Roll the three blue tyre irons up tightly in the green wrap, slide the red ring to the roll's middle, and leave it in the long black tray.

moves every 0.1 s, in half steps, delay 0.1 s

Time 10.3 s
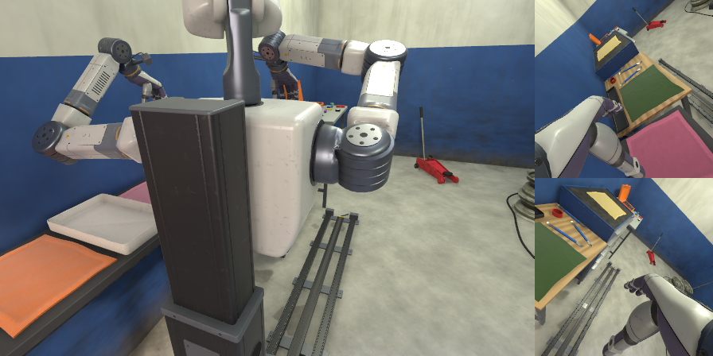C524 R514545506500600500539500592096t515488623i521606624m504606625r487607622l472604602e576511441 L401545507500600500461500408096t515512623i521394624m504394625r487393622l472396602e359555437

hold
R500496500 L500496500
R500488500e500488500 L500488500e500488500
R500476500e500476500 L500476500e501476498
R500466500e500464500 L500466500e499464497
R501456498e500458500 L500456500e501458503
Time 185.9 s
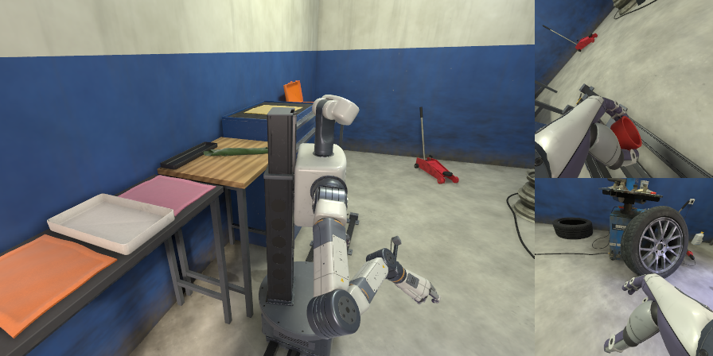C524 R630694434534586538579495439091t515494624i524599626m506600625r490540566l479539560e538641370 L615785610500600500422500438052t515488624i524421625m506421625r490458556l478458551e559667622

R500458500e500458500 L500456500e500458500
R500458500e500458500 L500458500e500458500
R500460500e500460500 L500462500e501460498
R500458500e500458500 L500458500e500458500
R500460500e500458500 L500458500e500458500
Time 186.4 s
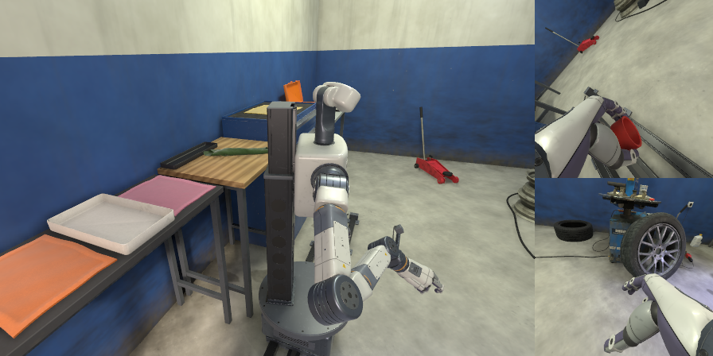C524 R630682434534586537579495439091t515494624i524599626m506600625r490540566l479539560e538630370 L615773610500600500422500438052t515488624i524421625m506421625r490458556l478458551e559656622

R500456500e500456500 L500456500e500456500
R500458500e499458502 L500458500e501458498
R500456500e500456500 L500456500e500456500
R500458500e500458500 L500458500e500458500
R500458500e500458500 L500458500e500458500
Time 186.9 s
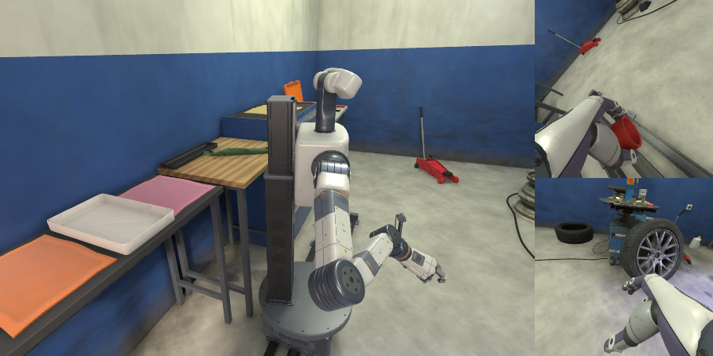C524 R630671434534586537579495439091t515494624i524599626m506600625r490540566l479539560e538619370 L615762610500600500422500438052t515488624i524421625m506421625r490458556l478458551e559644622

R500458500e500458500 L500458500e500458500
R500458500e500458500 L500458500e500458500
R500460500e500458500 L500460500e500460500
R500460500e500458500 L500460500e500460500
R500460500e500460500 L500460500e500460500
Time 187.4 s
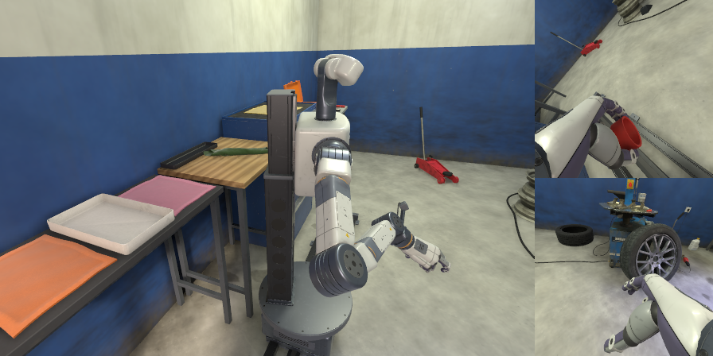C524 R630660434534586538579495439091t515494624i524599626m506600625r490540566l479539560e538608370 L615752610500600500422500438052t515488624i524421625m506421625r490458556l478458551e559633622

R500458500e500460500 L500458500e500460500
R500460500e500460500 L500460500e500460500
R500460500e500458500 L500460500e500460500
R500460500e500460500 L500460500e501460498
R500458500e500458500 L500456500e500458500
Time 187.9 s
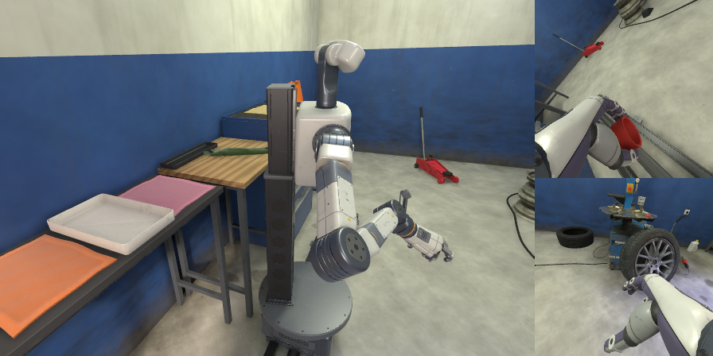C524 R630650434534586538579495439091t515494624i524599626m506600625r490540566l479539560e539597370 L615741610500600500422500438052t515488624i524421625m506421625r490458556l478458551e559623622

R500458500e499458502 L500458500e500458500
R500456500e500456500 L500458500e500458500
R500456500e500456500 L500458500e500458500
R500456500e500456500 L500456500e500456500
R500458500e499458502 L500456500e500456500
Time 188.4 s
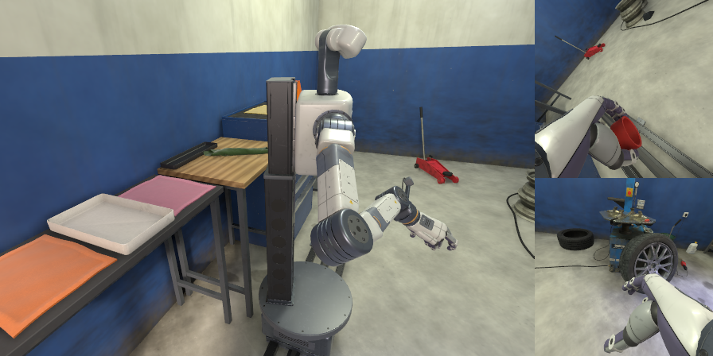C524 R630638434534586538579495439091t515494624i524599626m506600625r490540566l479539560e538586370 L615730610500600500422500438052t515488624i524421625m506421625r490458556l478458551e559611622

R500458500e500458500 L500456500e500456500
R500456500e500456500 L500456500e500456500
R500456500e500456500 L500456500e500456500
R500456500e500456500 L500456500e500456500
R500456500e500456500 L500456500e500456500
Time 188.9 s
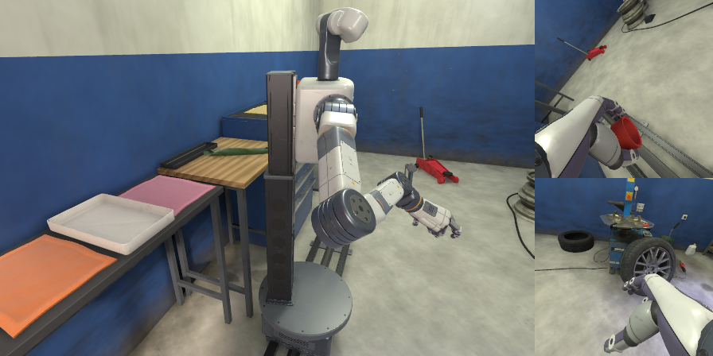C524 R630627434534586537579495439091t515494624i524599626m506600625r490540566l479539560e538574370 L615718610500600500422500438052t515488624i524421625m506421625r490458556l478458551e559600622

R500458500e500458500 L500458500e500458500
R500460500e500458500 L500458500e500458500
R500462500e499460502 L500462500e501460498
R500466500e499462502 L500468500e501464494
R500472500e498468504 L501474498e502472492
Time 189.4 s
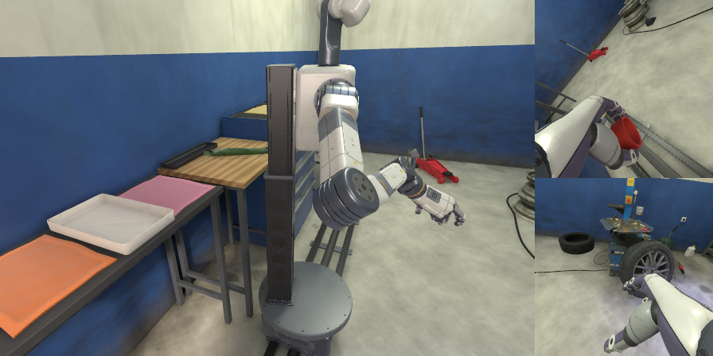C524 R630616434534586538579495439091t515494624i524599626m506600625r490540566l479539560e538564370 L615708610500600500422500438052t515488624i524421625m506421625r490458556l478458551e559589622

R500480500e499478502 L500480500e500478496
R500488500e500488500 L500486500e500486500
hold
hold
hold
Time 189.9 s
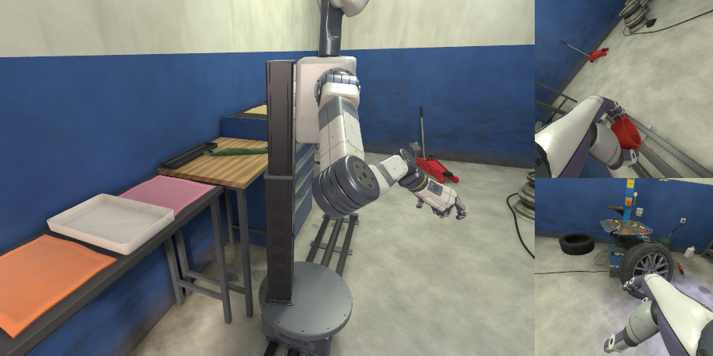C524 R630613434534586537579495439091t515494624i524599626m506600625r490540566l479539560e538560370 L615704610500600500422500438052t515488624i524421625m506421625r490458556l478458551e559586621

R500496500 L500496500
R500486500e500486500 L500486500e500486500
R500470500e500470500 L500472500t501470494r500499499e500472500
R501456498e500458500 L500458500e499458502
R500448500e501452498 L500448500e499452506
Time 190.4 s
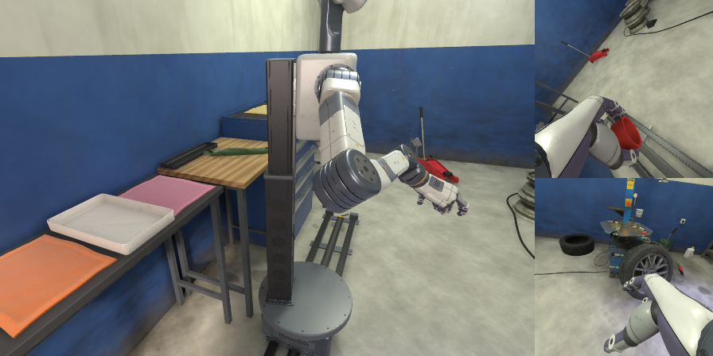C524 R630607434534586538579495439091t515494624i524599626m506600625r490540566l479539560e538555370 L615699610500600500422500438052t515488624i524421625m506421625r490457556l478458551e559581621

R500448500e501452498 L500448500e499450506
R500456500e500456500 L500454500e499456502
R500458500e500456500 L500456500e500456500
R500456500e500454500 L500454500e500454500
R500454500e500454500 L500454500e500454500
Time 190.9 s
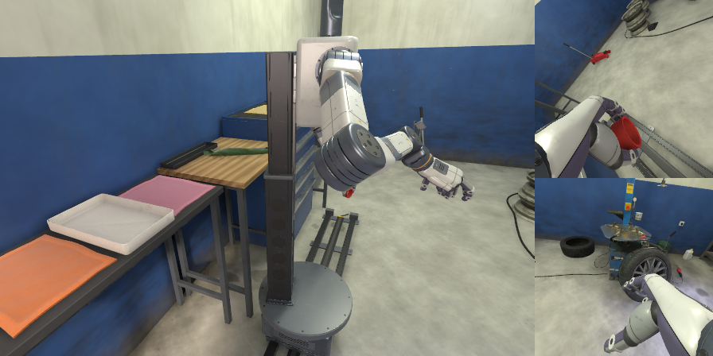C524 R630595434534586538579495439091t515494624i524599626m506600625r490540566l479539560e538543370 L615686610500600500422500438052t515488624i524421625m506421625r490457556l478458551e559569622

R500456500e500456500 L500456500e500456500
R500456500e500456500 L500458500e500458500
R500460500e499458502 L500460500e501460498
R500470500e496464503 L500470500e502468492
hold
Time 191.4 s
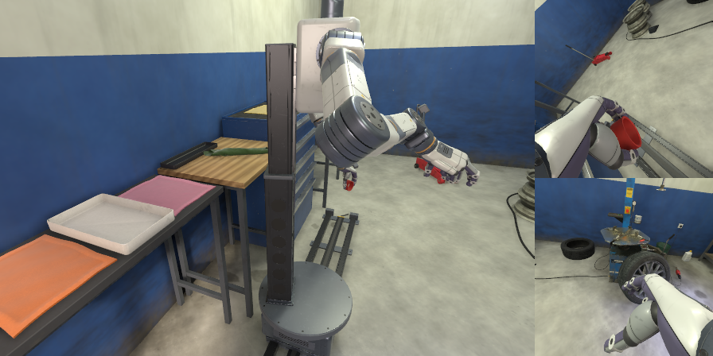C524 R630584434534586537579495439091t515494624i524599626m506600625r490540566l479539560e538532370 L615675610500600500422500438052t515488624i524421625m506421625r490457556l478458551e559558622

hold
R500500500
hold
L500498500
R498498499t500505500i500497500m500495500 L502496496
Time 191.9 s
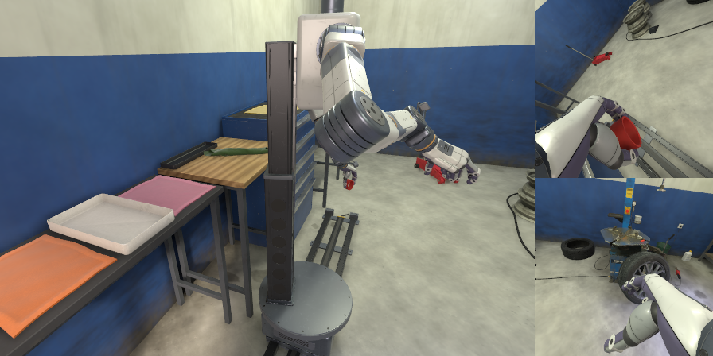C524 R630584434534586538579495439091t515494624i524599626m506600625r490540566l479539560e538532370 L615675610500600500422500438052t515488624i524421625m506421625r490457556l478458551e559558621

R489498486503504499500i500496500 L515472472500508500500
R477500474506506496500t500505500m500495500 L534444443500518500500
R470500466508508497500t500503500i500497499m500497500 L543430427500522500500
R468498465509508495500i500497500 L547426423500524500500
R469496463509508495500t500503500i500501500m500498500 L545428424500524500500e532480517
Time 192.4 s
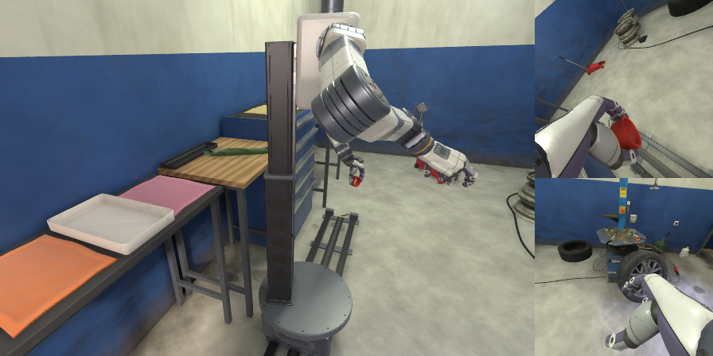C524 R624584427539583540575496434078t515500625i523593626m506593625r490540566l479539560e536517366 L625660595500600500412500452052t515488624i524421625m506421625r490457556l478458551e563553625

R470498466508508497500t500509501i500498501m500495500r500501499l500500498 L545428424500522500500e535482514
R470498466508508497500t500502500i500499500m500499500r500501500l500500499 L546428425500522500500
R469500468508508497500t500498499m500501500r500500501l500500501 L546428426499524502500
R471498468508506497500l500500501 L541434431499522502500
R474498470508506497500t500497500e514446502 L537438436500520500500
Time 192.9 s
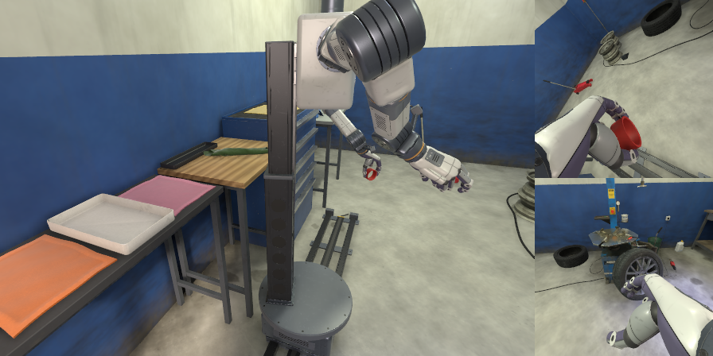C524 R617583419544579543571499430075t515502624i523593626m506592625r490540566l479539560e544493364 L635643577500600500405500468052t515488624i524421625m506421625r490457556l478458551e571550628

R481498475506506496500e488474503 L535442439498518499500
L540436435498520499500
L543430427500522500500
R500502500 L545430424500522500500
L546430422500524500500
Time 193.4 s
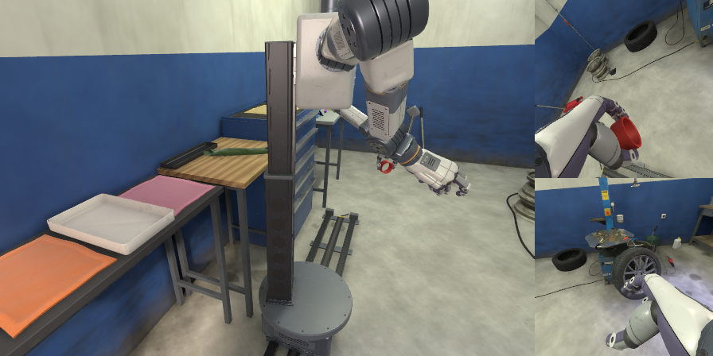C524 R614583416546577544569499428077t515501625i523593626m506592625r490540566l478539560e543490364 L646626560500600500401500486052t515488624i524421625m506421625r490457556l478458551e580552625

R500500500 L542430420500524500500e554516475
L536432418500524500500
L532438413497524501500t503470494
L527442409497524501500
L524444407500526500500
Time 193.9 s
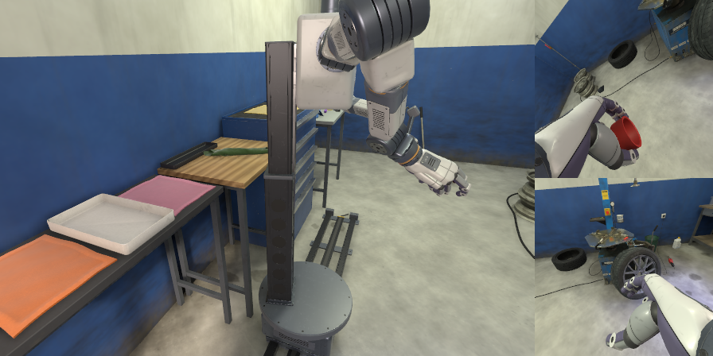C524 R614583416546577544569500428077t515501625i523593626m506592625r490540566l478539560e543490364 L655610538500600500400500508052t515488624i524421625m506421625r490457556l478458551e594558616

L519448403500528500500
L514454400500528500500e559520435
L508458398500528500500e559516431
L505460396500528500500e557514425
L506460394498528499500e555510420
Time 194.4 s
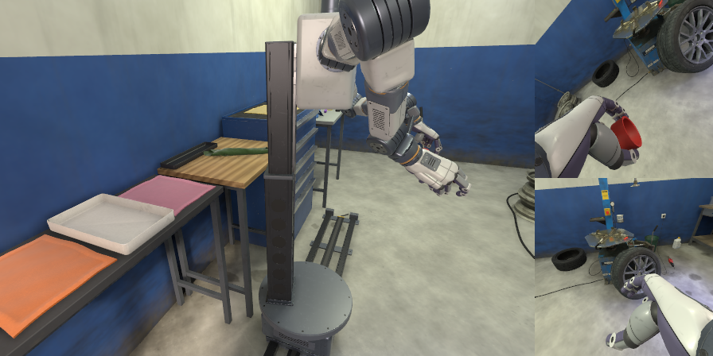C524 R614583416546577544569499428077t515501625i523593626m506592625r490540566l478539560e543490364 L658598511500600500406500533052t515488624i524421625m506422625r490457556l478458551e609564598

L506458392498528499500e556504418
L506460392500528500500
L504460393500528500500
L506460394498528499500
L505460396498528499500
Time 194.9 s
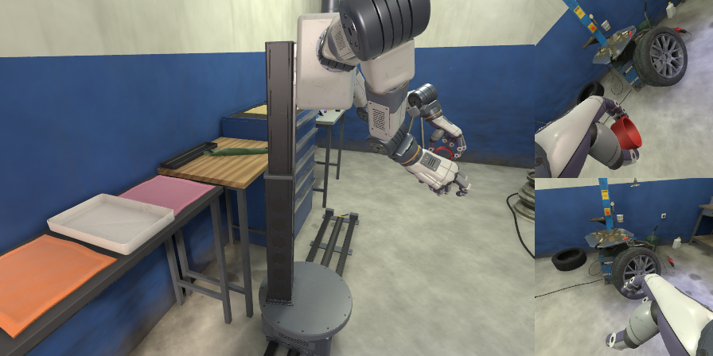C524 R614583416546577544569500428077t515501625i523593626m506592625r490540566l478539560e543490364 L660587483500600500417500556052t515488624i524421625m506422625r490457556l478458551e623563575

L504460393500528500500
L504460393500528500500
L503466409497524501500
L501480450
L501494487498504499500e509490491
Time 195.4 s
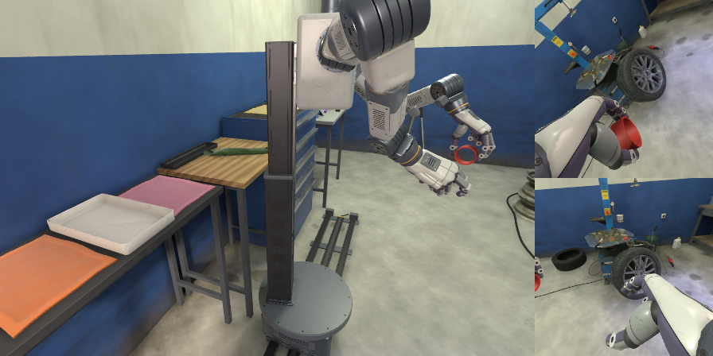C524 R614583416546577544569500428077t515501625i523593626m506592625r490540566l478539560e543490364 L661578460500600500431500572052t515488625i524421625m506422625r490457556l478458551e631557555

L501500503
hold
hold
hold
hold
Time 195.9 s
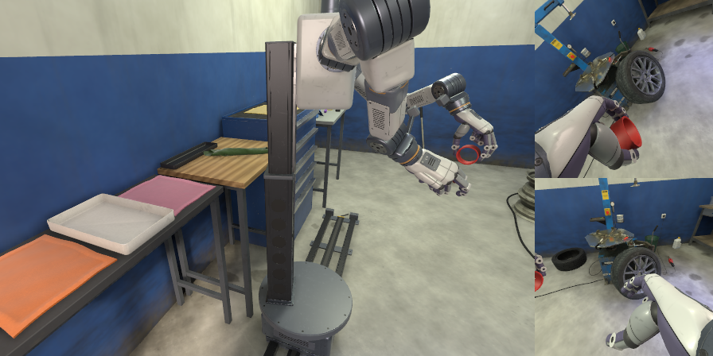C524 R614583416546577544569500428077t515501625i523593626m506592625r490540566l478539560e543490364 L661579460500600499431501572052t515488625i524421625m506422625r490457556l478458551e631557556

R501500498
R500500500
hold
L500500500502500501500
Lt501470494
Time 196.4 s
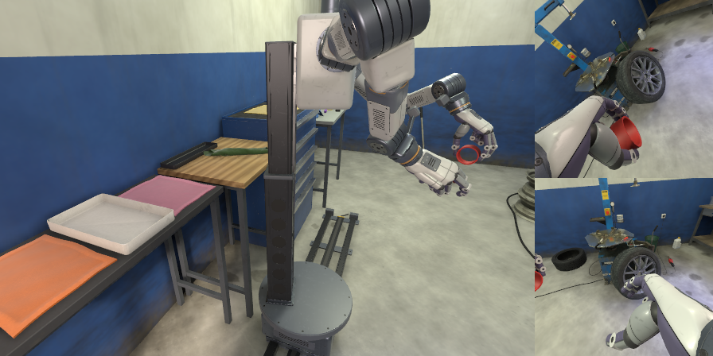C524 R614583416546577544569499428077t515501625i523593626m506592625r490540566l478539560e543490364 L661579460500600500431500572052t515488624i524421625m506422625r490457556l478458551e631557556

B500500502
B500500505
B500500510
B500500515
B500500520
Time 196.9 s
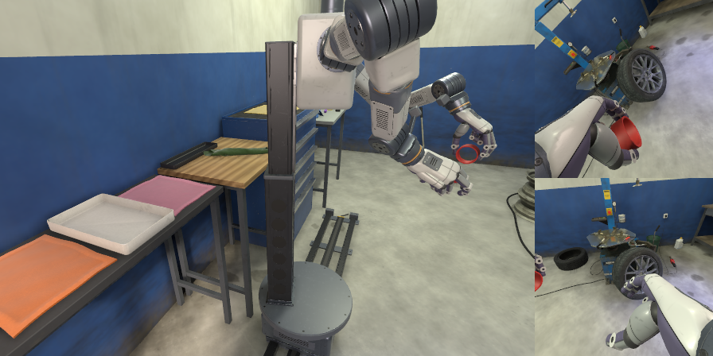C524 R617583418545577545571500430077t515501625i523593626m506592625r490540566l478539560e547490364 L662578463500600500429500570052t515488624i524421625m506422625r490457556l478458551e630557558

B500500524
B500500529
R500500500 B500501533
B500501537
B501501541
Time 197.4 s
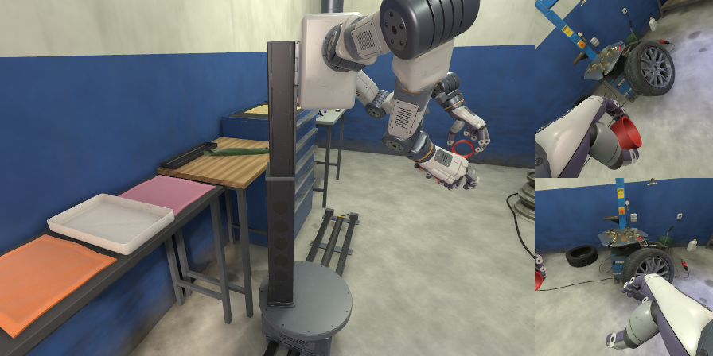C524 R626583427540577550579500438077t515501625i523593626m506592625r490540566l478539560e563490366 L666578477500600500422500562052t515488624i524421625m506422625r490457556l478458551e624557568

B501500546
B500500550
B500501554
B500501557
B501501561
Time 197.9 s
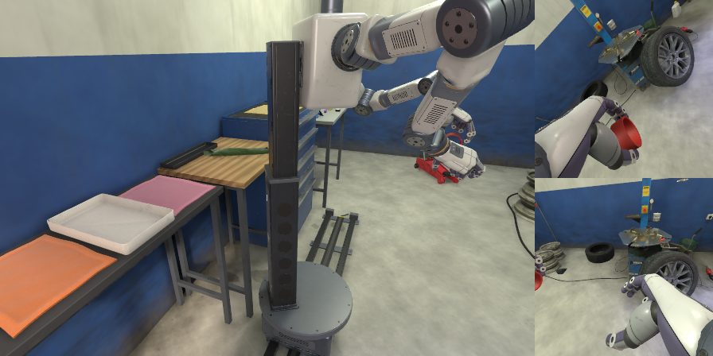C524 R641583447528577557590500456077t515501625i523593626m506592625r490540566l478539560e589490373 L670578505500600500410500544052t515488624i524421625m506422625r490457556l478458551e611557583

B501501564
B500501567
B501501570
B501501574
B501501576
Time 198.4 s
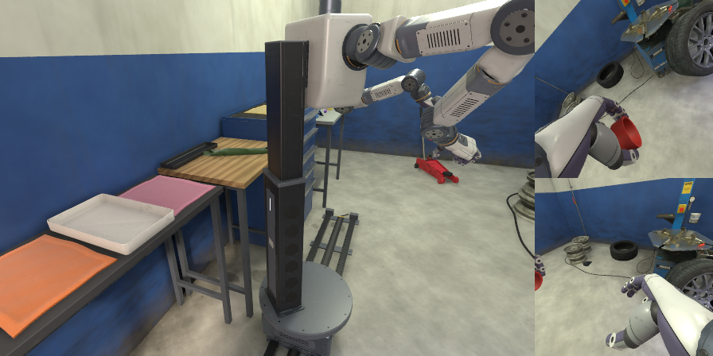C524 R653583472514577562598500478077t515501625i523593626m506592625r490540566l478539560e622490389 L667578534500600500403500522052t515488624i524421625m506422625r490457556l478458551e590557598

B501501579
B501501581
B502501583
B502501585
B502501586
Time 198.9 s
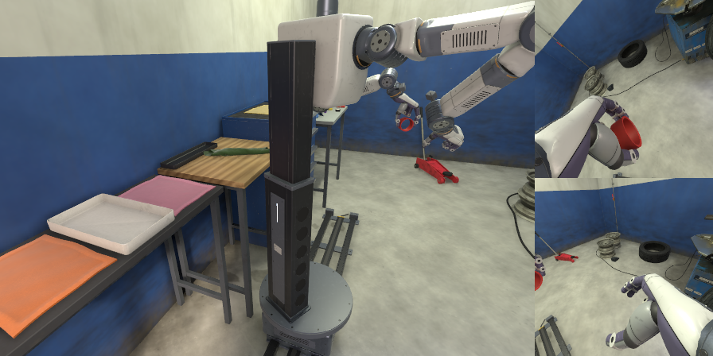C524 R659583507495577564600500508077t515501625i523593626m506592625r490540566l478539560e654490419 L654578571500600500400500493052t515488624i524421625m506422625r490457556l478458551e562557609

B502501587
B502501587
B502501587
B502501588
B502500588
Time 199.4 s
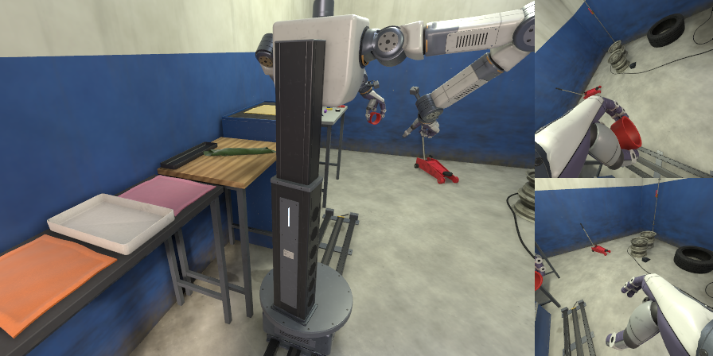C524 R653583549473577558590500543077t515501625i523593626m506592625r490540566l478539560e677490460 L626578608500600500409500458052t515488624i524421625m506422625r490457556l478458551e529557611

B503500590
B503500588
B502500588
B502500588
B502500587
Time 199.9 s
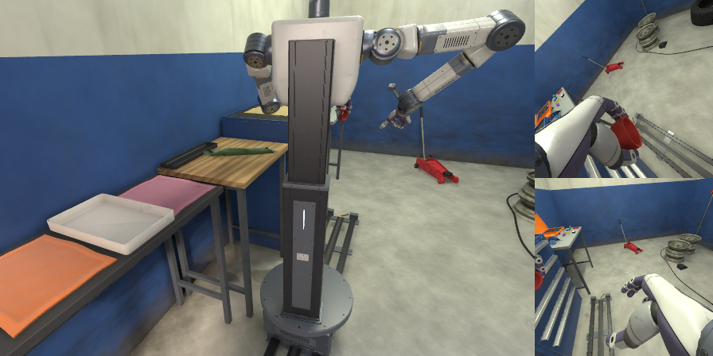C524 R637583581458577547574500567077t515501625i523593626m506592625r490540566l478539560e686490507 L594579628500600500426500433052t515488624i524421625m506422625r490457556l478458551e498557602

B502500586
B502499584
B502499581
B502500579
B501499578
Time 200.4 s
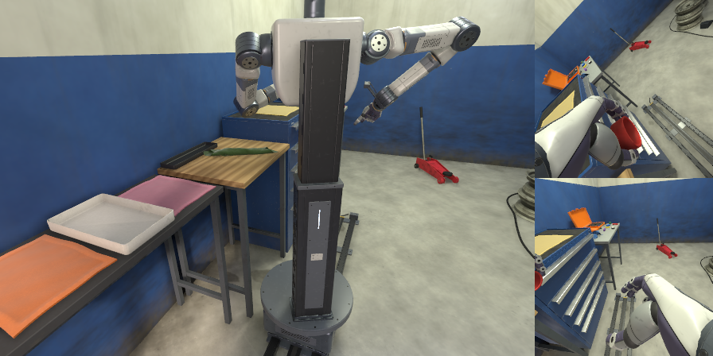C524 R609583609444577531548500588077t515501625i523593626m506592625r490540566l478539560e681490552 L553579640500600500452500412052t515488624i524421625m506421625r490457556l478458551e472557585

B501499575
B501500572
B501499569
B501499567
B501499563
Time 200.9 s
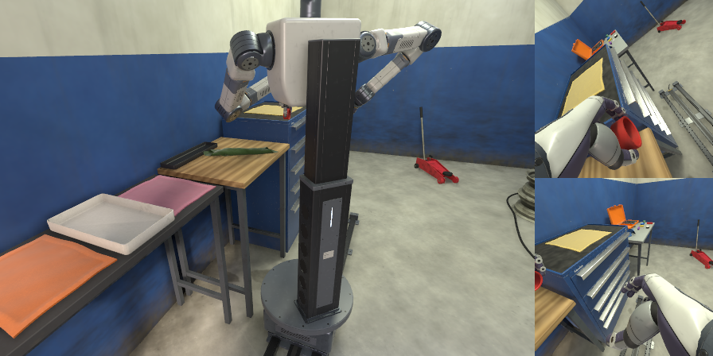C524 R585583622439577517526500597077t515501625i523593626m506592625r490540566l478539560e666490587 L523578638500600500474500403052t515488624i524421625m506421625r490457556l478458551e456557564

B500499560
B501500557
B501500553
B500499549
B500499545
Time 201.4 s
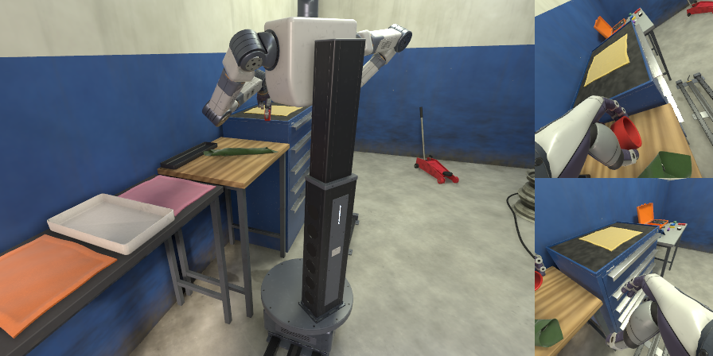C524 R561583628437577504505500600077t515501625i523593626m506592625r490540566l478539560e648490611 L497579632500600500494500400052t515488624i524421625m506422625r490457556l478458551e448557545

B500500540
B500500536
B500500532
B500500528
B500500523
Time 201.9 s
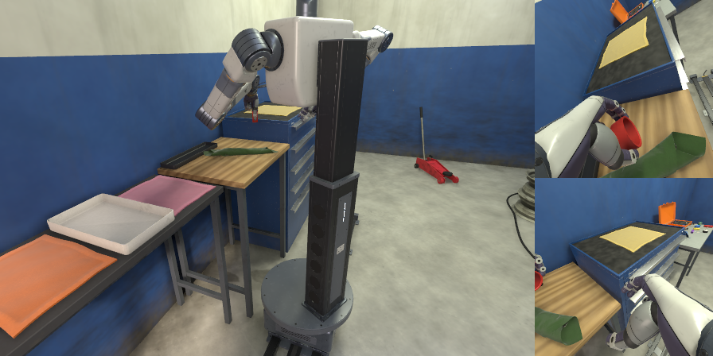C524 R545583629437577495491500600077t515501625i523593626m506592625r490540566l478539560e635490624 L481579624500600500508500400052t515488624i524421625m506422625r490457556l478458551e445557532

B500499519
B500499514
B501500509
hold
hold
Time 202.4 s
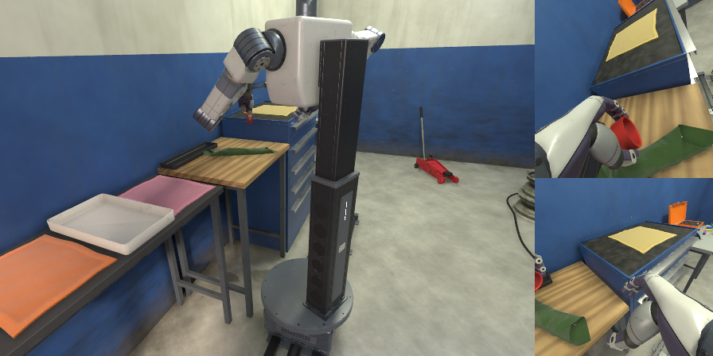C524 R541583629437577492488500599077t515501625i523593626m506592625r490540566l478539560e629490628 L477579622500600500512500401052t515488624i524421625m506422625r490457556l478458551e444557528

hold
hold
hold
hold
L499522522
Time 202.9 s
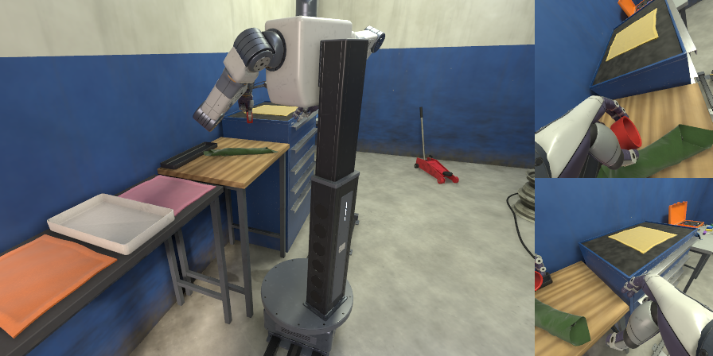C524 R541583629437577493488500599077t515501625i523593626m506592625r490540566l478539560e630490628 L478578622500600500512500401052t515488624i524421625m506422625r490457556l478458551e444557528

L499542539500502500500
L501554549
L500552551500502500500
L501552549
L501552549
